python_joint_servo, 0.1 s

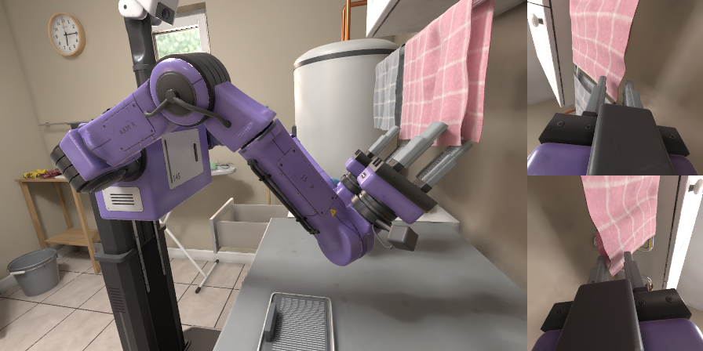R joints 119 10 10 85 -145 -132 128, 684 -248 1171, 64 -1 77, -77 2 64, 30. L joints 98 -18 35 50 -154 -115 91, 685 -60 1154, 64 -1 77, 77 -1 -64, 30. Torso joints 735. Base. Camera 508 -629 1222, -22 94 -25, 98 21 -6
right.servo_j([2.079, 0.180, 0.177, 1.487, -2.531, -2.301, 2.232])
right.gripper.move(0.030)
left.servo_j([1.708, -0.306, 0.607, 0.876, -2.691, -2.007, 1.589])
left.gripper.move(0.030)
torso.move(0.735)
base.move(0.000, 0.000, 0.000)

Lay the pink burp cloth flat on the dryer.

right.servo_j([2.094, 0.153, 0.151, 1.484, -2.506, -2.280, 2.242])
left.servo_j([1.723, -0.306, 0.606, 0.877, -2.688, -1.987, 1.581])
